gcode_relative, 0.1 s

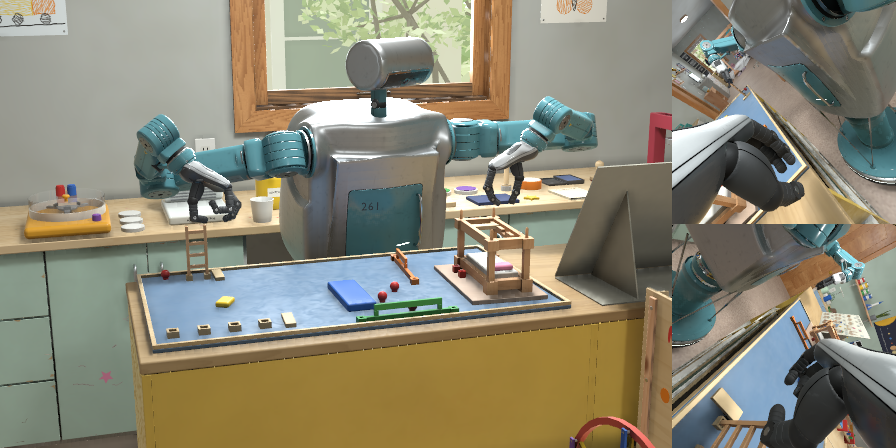R 284 -458 122, 33 -4 -94, 14 99 0, 17, tips 17 24 107, 17 69 107, 6 43 74. L 338 224 120, 0 0 -100, 23 97 0, 22, tips 15 -28 124, 23 -65 125, 6 -65 125. Base. Camera 2159 -974 591, -89 38 -24, 39 92 -1

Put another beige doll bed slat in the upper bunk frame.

T1 G91 G1 X-0.2 Y0.1 Z-20.3 A0.0 B0.0 C0.0 S17.5
T2 G91 G1 X0.0 Y0.0 Z0.0 A0.0 B0.0 C0.0 S22.4
